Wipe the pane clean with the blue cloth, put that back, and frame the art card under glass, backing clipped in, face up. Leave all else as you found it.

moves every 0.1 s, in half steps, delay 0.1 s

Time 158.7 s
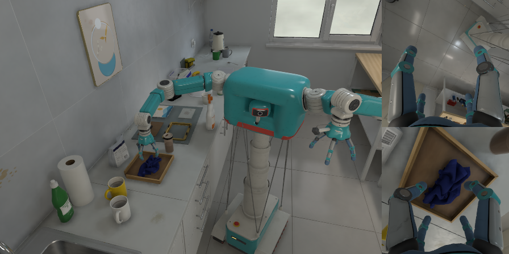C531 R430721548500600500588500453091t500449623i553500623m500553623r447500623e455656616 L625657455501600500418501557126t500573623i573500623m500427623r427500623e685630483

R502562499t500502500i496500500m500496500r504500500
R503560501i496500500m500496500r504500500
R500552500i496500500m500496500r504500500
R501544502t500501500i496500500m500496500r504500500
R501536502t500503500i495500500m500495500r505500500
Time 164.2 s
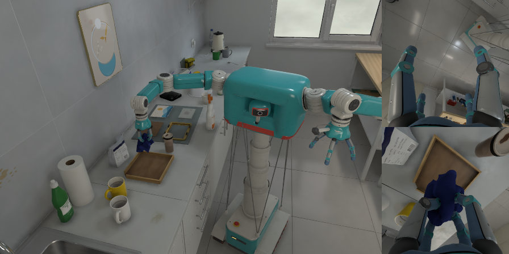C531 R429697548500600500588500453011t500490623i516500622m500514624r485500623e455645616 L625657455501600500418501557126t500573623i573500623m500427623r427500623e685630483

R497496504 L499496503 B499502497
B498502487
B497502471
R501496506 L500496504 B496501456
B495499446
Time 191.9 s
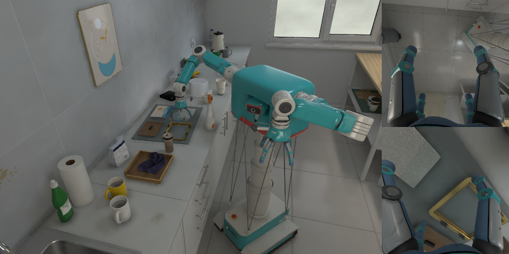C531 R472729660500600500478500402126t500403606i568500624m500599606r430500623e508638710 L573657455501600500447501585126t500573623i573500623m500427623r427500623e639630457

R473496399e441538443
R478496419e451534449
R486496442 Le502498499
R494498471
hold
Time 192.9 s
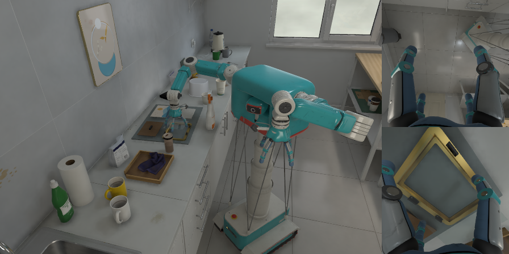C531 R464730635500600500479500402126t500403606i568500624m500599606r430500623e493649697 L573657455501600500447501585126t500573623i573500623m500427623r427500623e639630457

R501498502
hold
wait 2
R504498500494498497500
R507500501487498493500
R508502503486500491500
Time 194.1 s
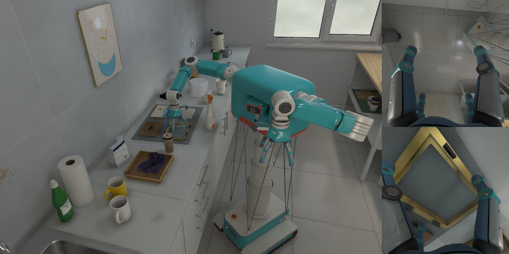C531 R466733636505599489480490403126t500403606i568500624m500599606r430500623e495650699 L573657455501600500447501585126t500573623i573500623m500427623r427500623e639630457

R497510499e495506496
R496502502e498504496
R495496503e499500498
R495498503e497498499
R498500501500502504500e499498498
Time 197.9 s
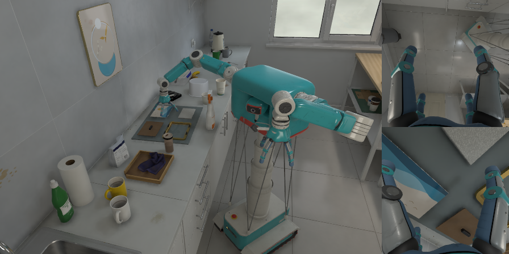C531 R442729688499600497478497402126t500403606i588500615m500599606r412500615e505642708 L573657455501600500447501585126t500573623i573500623m500427623r427500623e639630457

R457496592504500500500e482524487
R466496574e481522485
R476496553e484518486
R488496529502500499500
hold
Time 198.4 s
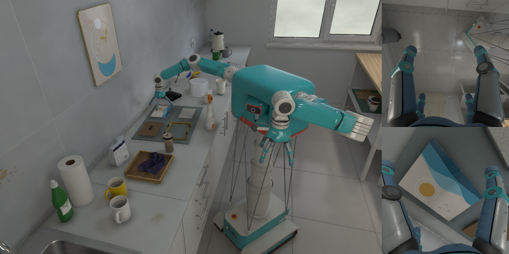C531 R433728708500600500478500402126t500403606i588500615m500599606r412500615e501648705 L573657455501600500447501585126t500573623i573500623m500427623r427500623e639630457

hold
hold
R501498502
R501502502
R501520502
R502538504
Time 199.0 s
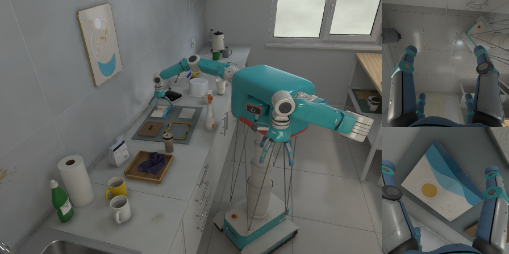C531 R432729708500600500478500402126t500403606i588500615m500599606r412500615e500649705 L573657455501600500447501585126t500573623i573500623m500427623r427500623e639630457

R502548504501500502500
R502546504
R502538504
R501528502
hold
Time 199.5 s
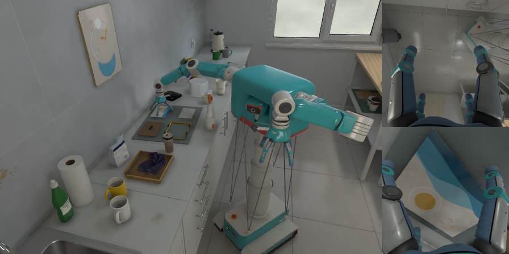C531 R433741709500600501478501402126t500403606i588500615m500599606r412500615e498656703 L573657455501600500447501585126t500573623i573500623m500427623r427500623e639630457

R502502499
hold
hold
Ri494500504r506500504
Ri485500508r514500507
Ri485500508r514500507
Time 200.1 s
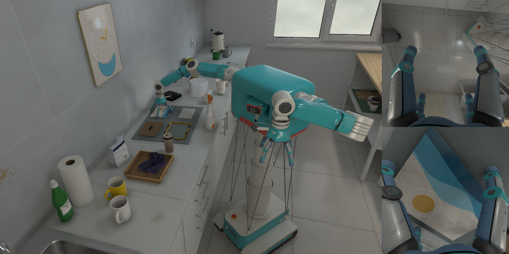C531 R433742709500600501478501402126t500403606i585500616m500599606r415500616e498657702 L573657455501600500447501585126t500573623i573500623m500427623r427500623e639630457

Ri488500505r512500505
Ri491500503r510500503
Ri491500503r508500502
Ri489500503r509500502
Ri488500503r510500502
Ri488500503r512500502
Rr514500503
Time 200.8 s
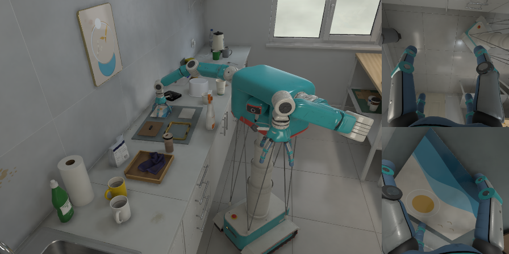C531 R433742709500600501478501402126t500403606i571500623m500599606r431500623e498657702 L573657455501600500447501585126t500573623i573500623m500427623r427500623e639630457

Rr517500503
Rr519500503
R501496502i488500503 L499498503501500502500t500496500i496500500m500504500r504500500
R503474501 L489504514505504506500t500488500i488500500m500512500r512500500
R502446499i486500504r516500503 L480514526510508511500t500488500i488500500m500512500r512500500
R500420500 L468522539516510519500t500490500i489500500m500511500r511500500
R502404499 L459528548519514524500t500494500i489500500m500511500r511500500
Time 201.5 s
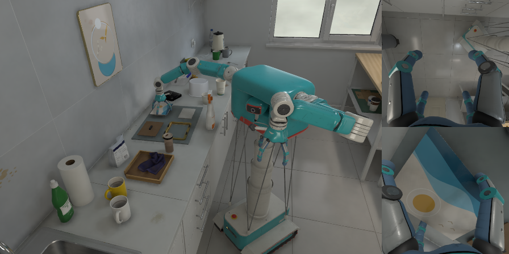C531 R433735709500600501478501402126t500403606i573500622m500599606r434500623e499653704 L569660459495600505450493587109t500561623i561500624m500439624r439500624e639631456

R504396495 L455530552520516526500t500495500i489500500m500511500r511500500
R507396487 L454530555522514525500t500495500i489500500m500511500r511500500
R518416461500496500500 L454532555523514527500t500494500i489500500m500511500r511500500e498518496
R529440431500490500500 L452532554523516527500t500493500i489500500m500511500r511500500
R537468411499488498500 L453532553523516527500t500492500i489500500m500511500r511500500
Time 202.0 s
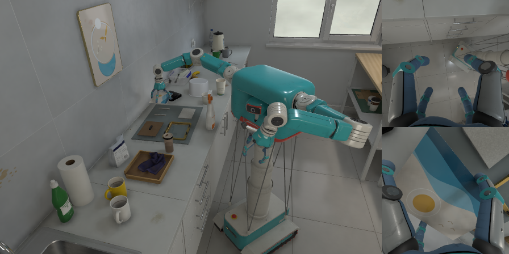C531 R435710702499600501480501402126t500403606i573500622m500599606r434500623e505639708 L556668474474593526468466588084t500552624i546500624m500454624r454500624e639636455

R540486403499488498500 L453532553522516525500t500491500i495500500m500505500r505500500
R539496401500488500500 L453532553522514525500t500491500i496500500m500504500r504500500
R539496401500488500500 L452532554523514527500t500491500
R541494400500488500500 L452532554523514527500t500492498i485500496m500515496r515500496
R541494400498488501500 L453532553521516527500t500497500i499500500m500501500r501500500
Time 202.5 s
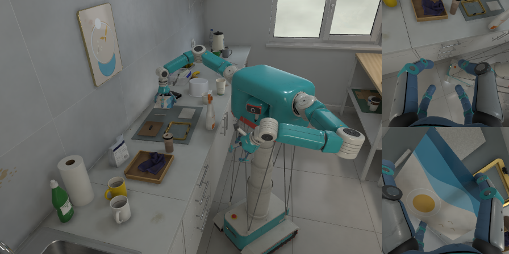C531 R446707676500600501491501400126t500403606i573500622m500599606r434500623e508635709 L542678489459577549491443582063t500539624i537500624m500463624r463500624e635646454

R541496400498488501500e480504483 L452532554521516527500t500499500i502500500m500498500r498500500
R542496402499488498500e472510476 L452532554522514525500
R541494400499488498500e468514474 L452534554522514525500e463566508
R541496400500488500500 L452534554522516525500
R541496400500488500500 L452532554522516525500
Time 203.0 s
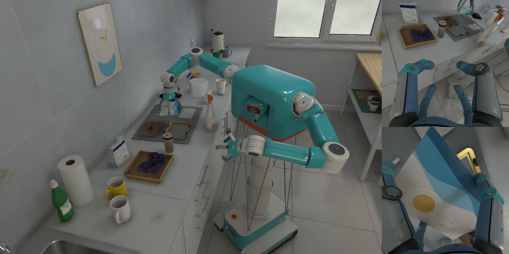C531 R456707649499600501503501400126t500403606i573500622m500599606r434500623e502637705 L529687504452554569517429568060t500537623i536500623m500464623r464500623e626663454

R541496400500488500500 L452532554521514527500
R541494400500488500500 L452534554521514527500
R542494402500486500500 L452534554522514525500
R542494402497486499500 L452532556522516525500
R541494400497488499500e459520425 L452532556520516526500
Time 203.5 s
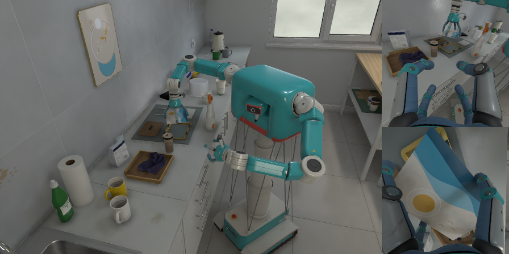C531 R467706621499600501515501401126t500403606i573500622m500599606r434500623e490644692 L515696519454527585544424548060t500537623i537500623m500463623r463500623e612686463

R541494400500488500500e460512415 L452532554520514526500
R542494402500488500500e465514410 L454530551519514524500
R542496402500488500500 L465524541516510519500
R542496402500488500500 L475516531512508514500
R542494402500488500500 L489508517
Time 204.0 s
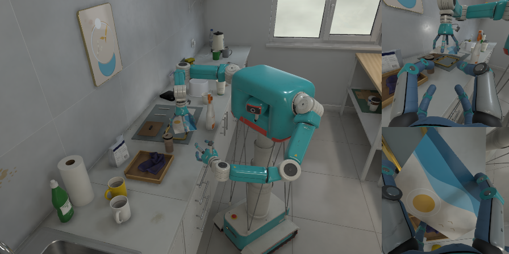C531 R478705594499600501526501403126t500403606i573500622m500599606r434500623e480648669 L503704532462502592564428528060t500537623i537500623m500463623r463500623e597701481

R542494402498488501500
R542494402498488501500
R538494408500488500500
R532494427500490500500
R523496448498494501500
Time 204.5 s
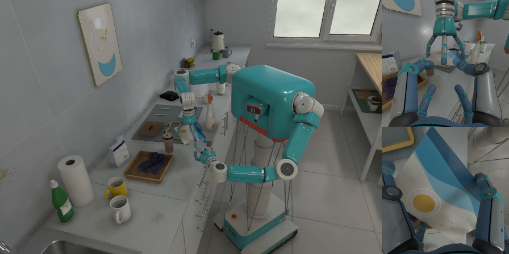C531 R488705568499600501537501407126t500403606i573500622m500599606r434500623e479652642 L502704533463500593565429526060t500537623i537500623m500463623r463500623e594702484

R514496475 L501496502501500502500
R505496493
hold
hold
hold
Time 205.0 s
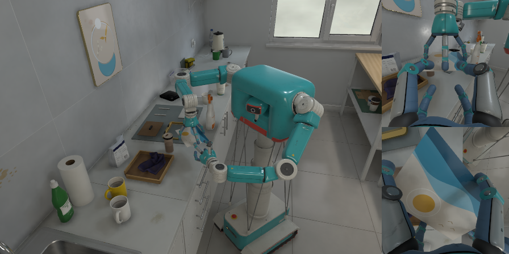C531 R490704563499600500538501408126t500403606i573500622m500599606r434500623e480652634 L502704533463500593566429526060t500537623i537500623m500463623r463500623e594702484

hold
L503496501
L503494501
hold
hold
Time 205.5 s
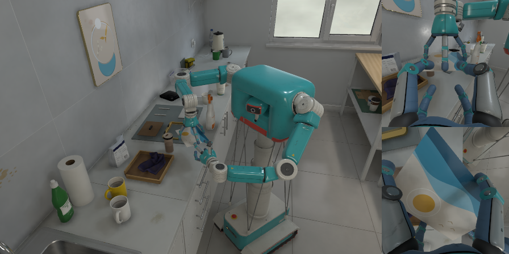C531 R490704563499600500538500408126t500403606i573500622m500599606r434500623e480652635 L502704533463500593566429526060t500537623i537500623m500463623r463500623e594702484

hold
L494500519t500495500i495500500m500505500r505500500
L487504536
L485504546t500495500
L484504544t500495500i495500500m500505500r505500500
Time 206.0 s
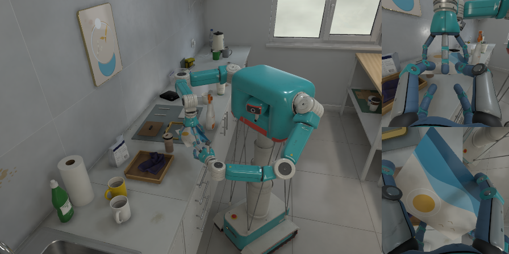C531 R490704563499600500538500407126t500403606i573500622m500599606r434500623e480652635 L500705538463500593566429526052t500532623i533500623m500467623r467500623e593703486

L487500540t500495500i495500500m500505500r505500500
L489498535t500495500
L495498521t500495500i495500500m500505500r505500500
L499498507t500495500i495500500m500504500r505500500
Lt500495500m500504500
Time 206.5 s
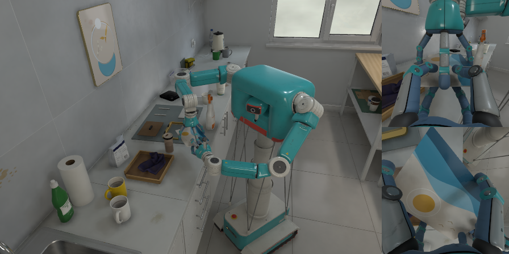C531 R490704563499600500538500407126t500403606i573500622m500599606r434500623e480652635 L497706546463500593566429526038t500525623i527500623m500473623r473500623e589704490

Lt500495500i495500500m500505500r505500500
Lt500495500i495500500r505500500
Lt500495500m500505500
Lt500495500i495500500m500505500r505500500
Lt500495500i495500500m500505500r505500500
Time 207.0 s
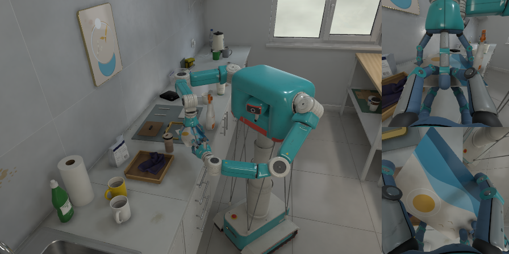C531 R490704563499600500538500407126t500403606i573500622m500599606r434500623e480652635 L497705546463500593566429526025t500517623i520500623m500479623r480500623e589704490

Lt500495500i495500500m500505500r505500500
Lt500495500i495500500m500505500r505500500
Lt500495500i495500500m500505500r505500500
Lt500495500i495500500m500505500r505500500
Lt500495500i495500500m500505500r505500500
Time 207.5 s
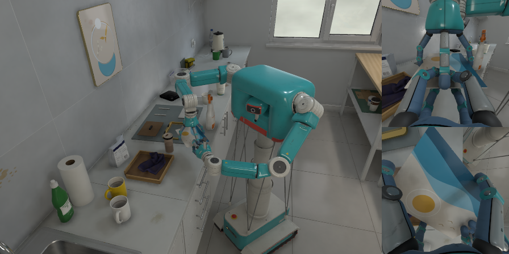C531 R490704563499600500538500407126t500403606i573500622m500599606r434500623e480652635 L497705546463500593566429526010t500510623i514500623m500486623r486500623e589704490

Lt500495500i495500500m500505500r505500500
Lt500500499i494500500m500506500
Lt500500499i494500499m500501499r500500499
Li493500499r500500499
Lt500491496i491500494m500510494r510500494
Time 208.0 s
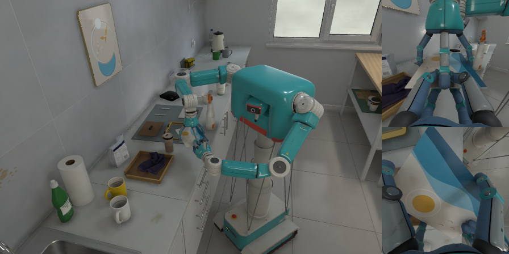C531 R490704563499600500538500407126t500403606i573500622m500599606r434500623e480652635 L497706546463500593566429526005t500508624i508500624m500490624r489500624e589704490

Lt500485492i483500488m500520488r520500488
Lt500481489i477500482m500526483r526500483
Ri506500497r497500500 Lt500482488m500524484r524500484
Ri516500492r487500496 Lm500523485r522500485
Ri517500490r482500492
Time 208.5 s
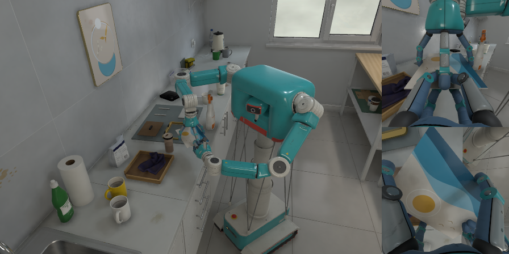C531 R490704563499600500538500408126t500403606i573500621m500599606r433500623e480652635 L497705546463500593566429526000t500506623i507500623m500492622r492500622e589704490

Ri516500490r482500491 Lm500522485
Ri506500496r489500494
Ri500500501r495500498
Ri497500503r498500500
Rr498500500
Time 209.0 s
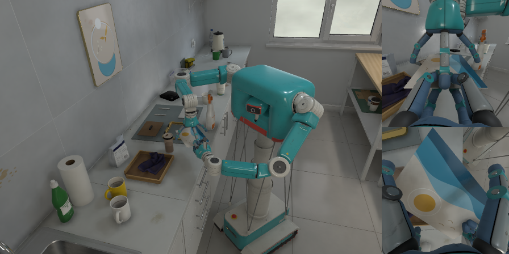C531 R490704563499600500538500408126t500403606i590500612m500599606r413500615e480652635 L497706546463500593566429526000t500506623i507500623m500493623r492500622e589704490

Rr499500500
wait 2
R503476501
R503452501 Lr521500486
R503432501
R503426501e503456496 L503496501502500495500
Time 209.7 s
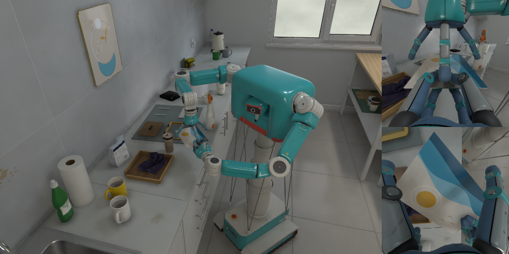C531 R490700563499600500538500408126t500403606i588500614m500598606r412500615e480650634 L497706546463500593566429526000t500506623i507500623m500493623r492500622e589704490

R501434502 L501496502510500472500t500482487
R501450502 L501496502521500449500
R503472501502500499500 L501498502528500432500
L503498501530502424500
L503498501533502415500
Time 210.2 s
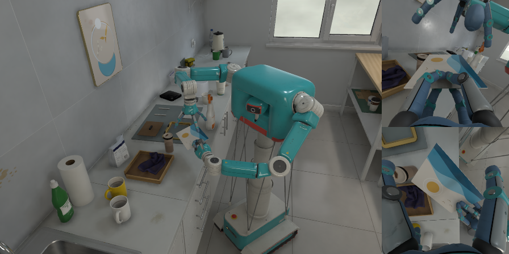C531 R490686563499600500538501407126t500403606i588500614m500598606r412500615e480641634 L497705546463500593538409515000t500506623i507500623m500493623r492500622e588702488

L502498499536500409500e495476478
L501496502538500404500
L501496502539500401500
L503498501540500398500
L503498501542500397500t500481487i477501484m500521486r521501487
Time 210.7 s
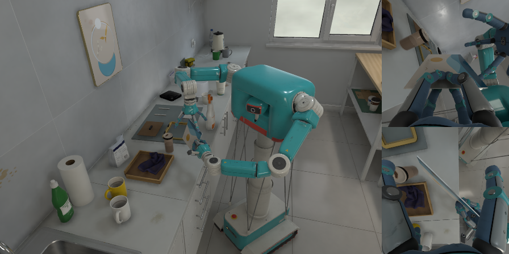C531 R490686563499600501538501407126t500403606i588500614m500598606r412500615e480641634 L497705546463500593456412482000t500506623i507500623m500493623r492500622e587696483

L503496501542500397500
L503496501541502400500
L501496502540502403500
L501498502537500406500
L501498502534500413500
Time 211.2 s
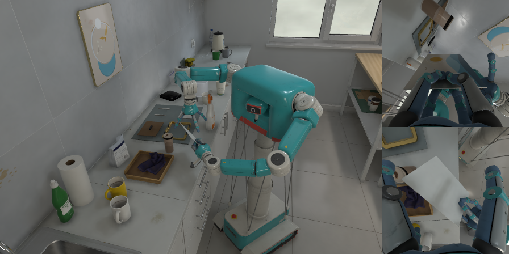C531 R490686563499600501538501407126t500403606i588500614m500598606r412500615e480641634 L497705546463500593407494463000t500506623i507500623m500492623r492500623e585689480

L503498501532500418500
L503498501529500426500
L503496501526502437500e490476494
L501496502516502462500
R501496502 L501496502504500487500t500481486i477501483m501521486r521501486
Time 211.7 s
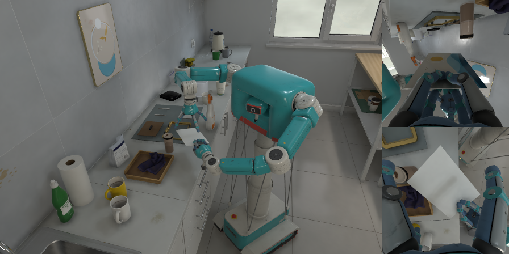C531 R490686563499600501538501407126t500403606i588500614m500598606r412500615e480641634 L497706546463500593430566472000t500506623i507500623m500492623r492500623e583683478

Li477501483m501521486r521501486
Li477501483m501521486r521501486
R503500501 Li477501483m501521486r521501486
R503518501498500501500 Lt500480486i477501483m501521486r521501486
R504538503498502501500 Li477501483m501521486r521501486
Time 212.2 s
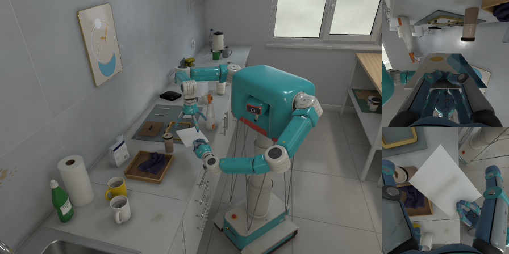C531 R490686563499600501538501407126t500403606i588500614m500599606r412500615e480642634 L497705546463500593435571474000t500506623i507500623m500492623r492500623e582681477

R504550503496504500500 Li477501483m501521486r521501486
R503556501496504500500 Li477501484m501521487r521501487
R501552502 Li477501484m501521487r521501487
R503546501498502501500 Li477501484m501521487r521501487
R503536501 Li477501483m501521486r521501486
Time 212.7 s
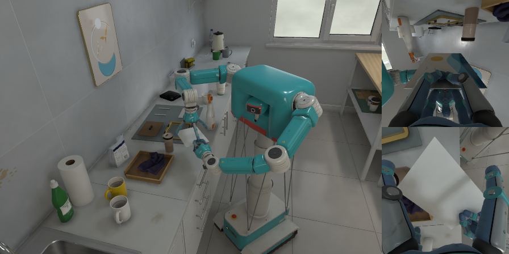C531 R491699563499600498536499407126t500403606i588500614m500598606r412500615e479649635 L497705546463500593435571473000t500506623i507500623m500492623r492500623e582681477

R502524499 Li477501483m501521486r521501486
R501510502 Li477501483m501521486r521501486
R501502502 Li477501483m501521486r521501486
Li477501483m501521486r521501486
Li477501483m501521486r521501486
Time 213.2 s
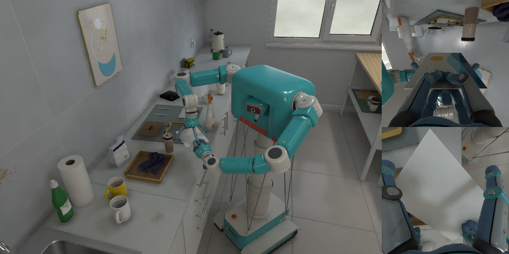C531 R491705563499600498535498406126t500403606i588500614m500598606r412500615e479653636 L497705546463500593434571473000t500506623i507500623m500492623r492500623e582681477

Ri495500503r505500503 Li477501483m501521486r521502486
Ri485500508r515500508 Li477501483m501521486r521502486
Ri485500508 Li477501483m501521486r521502486
Ri487500506r512500506 Li477501483m501521486r521502486
Ri491500503r509500503 Li477501483m501521486r521502486
Ri493500502 Lt501480485i477502483m501521486r521502486
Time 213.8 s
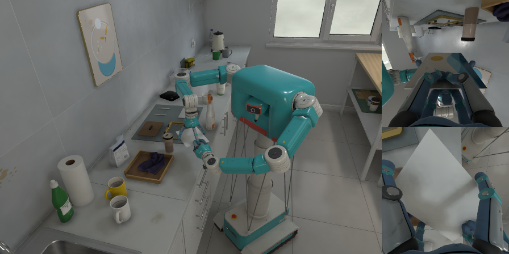C531 R491705563499600498535498406126t500403606i573500623m500598606r426500622e479653636 L497705546463500593434571473000t500506623i507500623m500492623r492500623e582681477

Ri494500501r505500501 Li477502483m501521486r521502486
Ri493500501r506500501 Li477502483m501521486r521502486
Ri493500501 Li477502483m501521486r520502486
Ri491500502r506500501 Li478502483m501521486r520502486
Ri487500502 Li478502483m501521486r520502486
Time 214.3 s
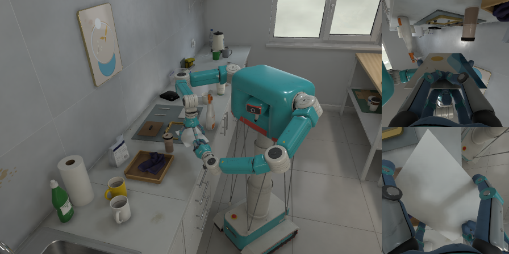C531 R491705563499600498535498406126t500403606i570500622m500598606r430500622e479653636 L497705546463500593434571473000t500506623i507500623m500492623r492500623e582681477

Ri486500503 Li478502484m501521487r520502487
Rr507500502 Li478502484m501521487r520502487
L503498501t500484490i483501489m501516491r516501491
Lt500494497i494500497m500506497r506500497
Lt500501500i501500500m500499500r499500500
L504496498t500502500i502500500m500498500r498500500
Lt500503499i503500499m500497499r497500499
